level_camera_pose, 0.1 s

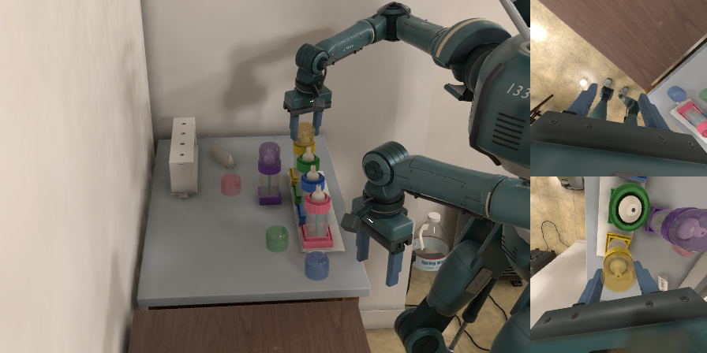R 98 814 1597, -5 99 10, -89 0 -45, 52. L 196 769 989, 1 100 0, -51 0 86, 72. Base. Camera 962, 0 51 86, 100 0 0
R525704649495599510411500455052 L549692497501600500449500586072 B500500500

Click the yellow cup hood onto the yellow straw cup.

R524704650499600503411500455042
